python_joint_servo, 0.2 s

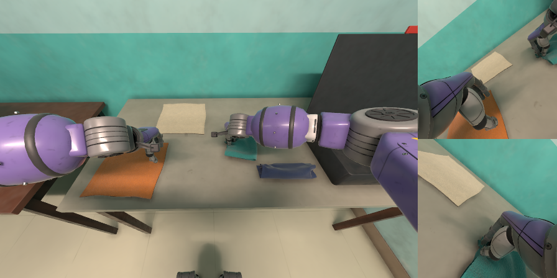R joints 101 30 -104 89 36 -60 80, 588 -93 21, 1 -6 -100, 100 0 1, 3, tips 15 33 125, 21 51 126, 4 50 126, -12 48 122. L joints 99 63 -90 133 37 -74 78, 448 181 123, 1 0 -100, -100 0 -1, 50, tips 15 -15 124, 21 -79 125, 4 -79 125, -13 -80 122. Torso joints 438. Base. Head 0 49. Camera 161 0 519, 66 0 -75, 0 -100 0
right.servo_j([1.760, 0.517, -1.819, 1.557, 0.629, -1.050, 1.405])
right.gripper.move(0.003)
right.move_thumb(0.015, 0.033, 0.125)
right.move_index(0.021, 0.051, 0.126)
right.move_middle(0.004, 0.050, 0.126)
right.move_ring(-0.012, 0.048, 0.122)
left.servo_j([1.720, 1.098, -1.578, 2.326, 0.647, -1.293, 1.370])
left.gripper.move(0.050)
left.move_thumb(0.015, -0.015, 0.124)
left.move_index(0.021, -0.079, 0.125)
left.move_middle(0.004, -0.079, 0.125)
left.move_ring(-0.013, -0.080, 0.122)
torso.move(0.438)
base.move(0.000, 0.000, 0.000)
head.move(0.001, 0.852)

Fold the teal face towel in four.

right.servo_j([1.773, 0.533, -1.811, 1.580, 0.642, -1.061, 1.396])
right.gripper.move(0.000)
right.move_thumb(0.018, 0.065, 0.111)
right.move_index(0.019, 0.034, 0.118)
right.move_middle(0.005, 0.040, 0.121)
right.move_ring(-0.012, 0.047, 0.121)
left.move_thumb(0.015, -0.014, 0.124)
